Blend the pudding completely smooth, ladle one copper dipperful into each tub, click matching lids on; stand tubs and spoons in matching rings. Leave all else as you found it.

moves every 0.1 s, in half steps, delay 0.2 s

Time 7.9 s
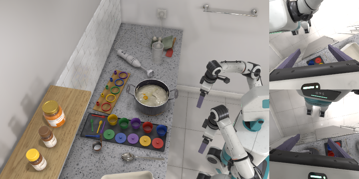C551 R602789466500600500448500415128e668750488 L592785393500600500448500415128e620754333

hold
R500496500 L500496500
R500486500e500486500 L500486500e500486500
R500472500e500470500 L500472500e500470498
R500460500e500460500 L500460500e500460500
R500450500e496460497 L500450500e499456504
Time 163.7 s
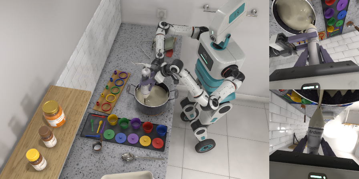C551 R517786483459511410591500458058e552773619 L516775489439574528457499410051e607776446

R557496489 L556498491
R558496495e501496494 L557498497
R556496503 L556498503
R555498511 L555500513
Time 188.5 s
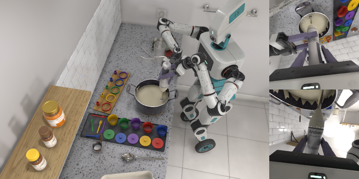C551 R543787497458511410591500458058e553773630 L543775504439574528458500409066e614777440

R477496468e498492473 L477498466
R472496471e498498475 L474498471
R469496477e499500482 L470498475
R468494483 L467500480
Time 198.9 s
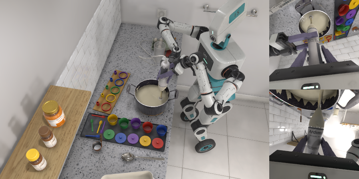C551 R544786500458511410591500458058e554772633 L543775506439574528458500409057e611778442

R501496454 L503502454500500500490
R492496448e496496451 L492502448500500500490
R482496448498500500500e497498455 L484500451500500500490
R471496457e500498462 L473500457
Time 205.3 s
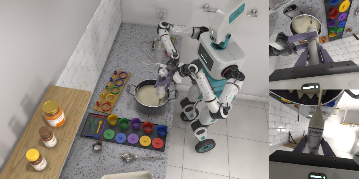C551 R536786483459511410591501459058e553771617 L536775489439574528458500409051e617780438

R444494493 L446498493
R443494501 L445498503
R444496509 L446500509
R445496515 L448500518
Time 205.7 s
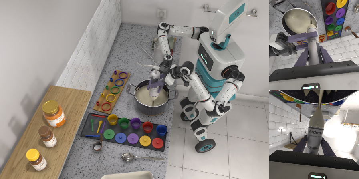C551 R525786481459511410591500459058e552772617 L524775487439574528458500409051e611779442

R448494522 L450498522
R453494529 L454498531
R456496535 L458498536
R461496540 L463498543
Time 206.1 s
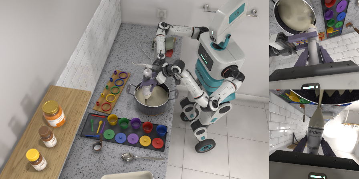C551 R514786485459511410591500459058e552773620 L514775491439574528458500409051e604776449

R466496545 L468498545
R474494550 L476498551
R481494554 L483498554
R489496555 L491498555
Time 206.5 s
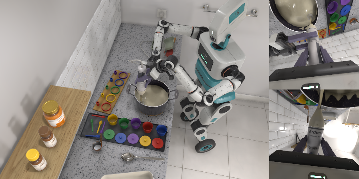C551 R507786495459510410591500459058e553774628 L506775501439574528458500409051e598774457

R495496554 L497500556
R503496555 L505500556e491490517
R509494554 L511498555e494490513
R518494552 L520498554e492498515
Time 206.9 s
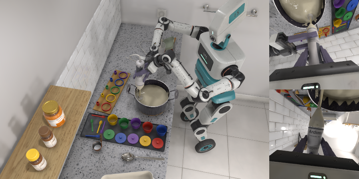C551 R506787506459510409591500459058e555774639 L505775513439574528458499409051e595772462

R525496549 L526498551
R531496546e521488546 L533500546
R538496541e521490544 L540500541
R543496535 L545500536
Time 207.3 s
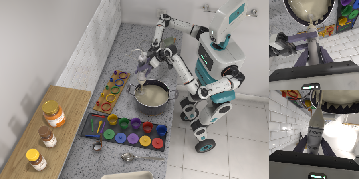C551 R511786517459510409591501459058e559773650 L510775523439574527458499409051e594772464

R546496528 L548500530
R549496522 L551500523
R552496515 L554500515
R556496507 L556500507
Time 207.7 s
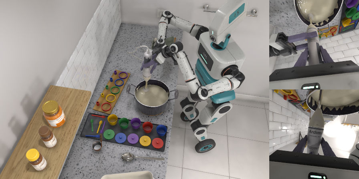C551 R521786523459510410591501459058e563773658 L520775530439574528458499409051e594773463

R555496501 L557500501
R554496493 L556500493
R553496484e492492485 L555502487
R550498478 L552502478
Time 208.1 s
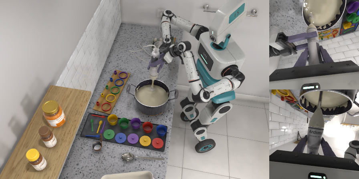C551 R533786524459510410591501458058e564774660 L532775530439574528458499409051e597773459

R547498471 L547502473
R542496464 L542500466
R537496459 L539500462
R532496455 L533500457
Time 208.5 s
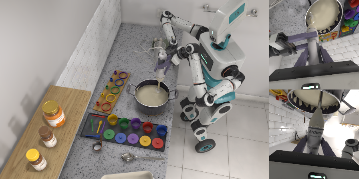C551 R543786518459511410591501458058e561773653 L542775524439574528458499409051e602775452

R526496452e478490438 L528500454e534508465
R519496448 L520500451e534508467
R511496447 L512500449500500500515e533510469
R505496456 L507502459
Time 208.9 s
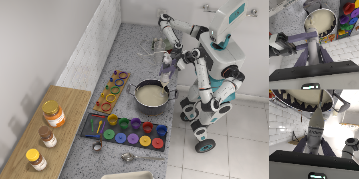C551 R549786507459511410591501459058e556771640 L548775514439574528458500409051e609777444

R501496470 L503500470
R499496484 L500500486
hold
hold
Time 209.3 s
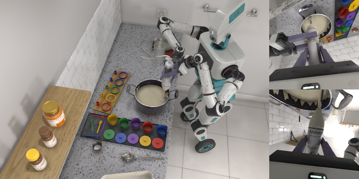C551 R548786500458510410591500458058e554771632 L549775507439574528458499409066e613779441

hold
hold
hold
hold
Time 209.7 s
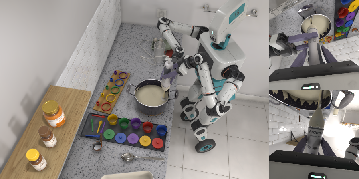C551 R549786500458510410591500458058e554771632 L549775507439574528458500409066e613779441

hold
hold
R484496487 L484500487500500500460
R466496474 L464500472500500500460
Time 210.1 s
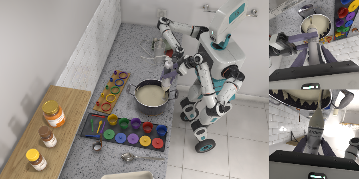C551 R549786500458510410591500458058e554771632 L549775507439574528458500409066e613779441

R449496465 L449500463500500500460
R441498464e498500477 L443500464
R439496478 L441498478
R440496496 L444498497500500500490
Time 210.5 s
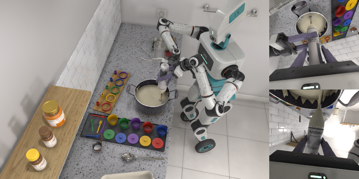C551 R539786493459511410591500458058e553772628 L538775500439574528458500409051e612780441

R448496510 L449498512500500500490
R457496517 L459498518500500500490
R468496521 L470498521
R476496524 L478498525
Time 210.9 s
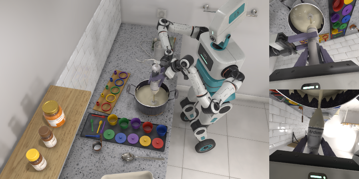C551 R527786494459511410591500458058e553773630 L527775500439575528458500409051e606779446

R480496521 L482498523
R483496519 L485498520
R487496518 L489498518
R491496521 L493498521
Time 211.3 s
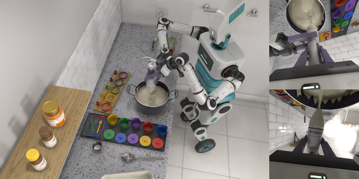C551 R523786499459510410591500458058e554773634 L522775505439574528458499409051e603778450

R494496521 L496498524
R500496524e507492521 L502498525
R506496523 L508500524
R509496520 L511498522
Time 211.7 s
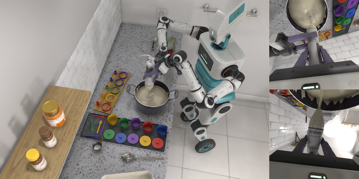C551 R521786503459510410591500458058e555773639 L521775510439574528458499409051e601777453

R513498518 L515500519
R518498515 L520500515
R520496511 L522500512
R521496506 L523498506
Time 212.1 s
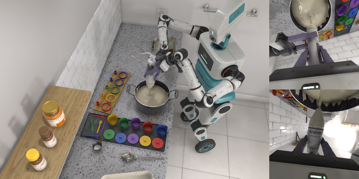C551 R524786508458510410591500458058e557773643 L524775514439574528458499409051e600777454

R522496502 L524498502
R523496498 L525500498
R522496491 L524500492
R520496487 L522500487
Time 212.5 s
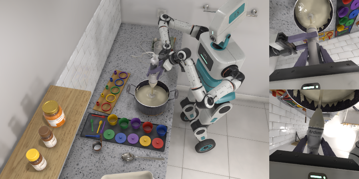C551 R529786508458510410591500458058e557773644 L529775515439574528458500409051e601777452

R517496483 L519500483
R513496480 L515500482
R508496477 L509500479
R502498478e494496473 L504500478
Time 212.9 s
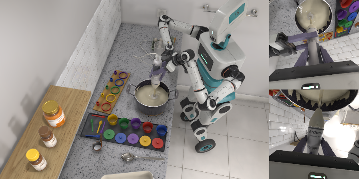C551 R533786504458511410591500458058e556773640 L532775511439574528458500409051e604778449

R498498477e496490477 L498500477
R493496479e496494477 L495500479500498500515e512498490
R493496483 L494498485
R492496489 L493498491
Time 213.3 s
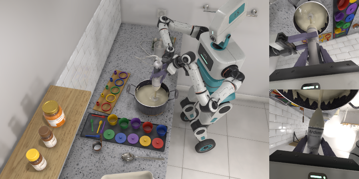C551 R532786500459510410591500458058e554772635 L532775506439574528458500409051e606779446

hold
hold
hold
hold
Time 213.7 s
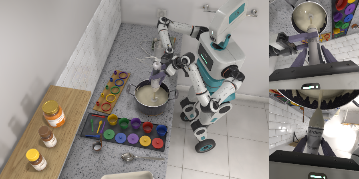C551 R531786498458510410591500458058e554772633 L531775505439574528458500409066e607778446

hold
hold
hold
hold
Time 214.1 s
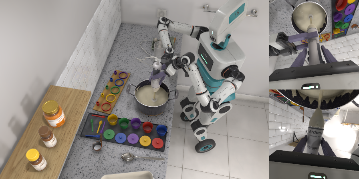C551 R531786498458510410591500458058e554772634 L531775505439574527459500409066e607778446

hold
hold
L511488496500500500509
L522474489
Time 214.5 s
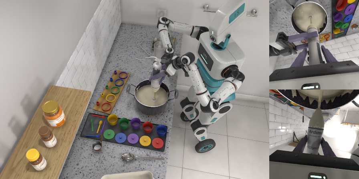C551 R531786498458510410591500458058e554772634 L531775505439574527459500409066e607778446

L539456482
R502494500 L554446476
R502486500 L567458472e546466469
R502474500 L578480470e560482457
